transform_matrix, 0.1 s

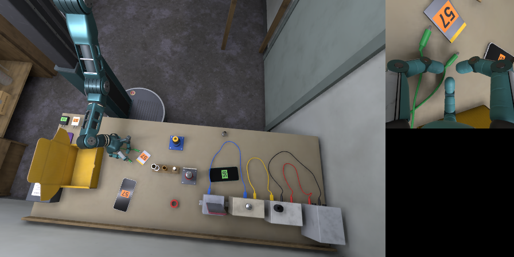R 227 -468 34, 39 -34 -85, -26 -93 26, 24, tips 0 -20 137, 18 10 137, -17 10 136. Base. Camera 595 -578 1072, -3 30 -95, 99 15 1
matrix: 0.883 -0.257 0.393 0.227 -0.118 -0.932 -0.343 -0.468 0.455 0.256 -0.853 0.034; gripper: 0.024; thumb: 0.000 -0.020 0.137; index: 0.018 0.010 0.137; middle: -0.017 0.010 0.136
base: 0.000 0.000 0.000

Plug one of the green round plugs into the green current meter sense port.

matrix: 0.884 -0.249 0.396 0.227 -0.111 -0.934 -0.339 -0.468 0.455 0.256 -0.853 0.033; thumb: 0.000 -0.019 0.137
base: 0.000 0.000 -0.001
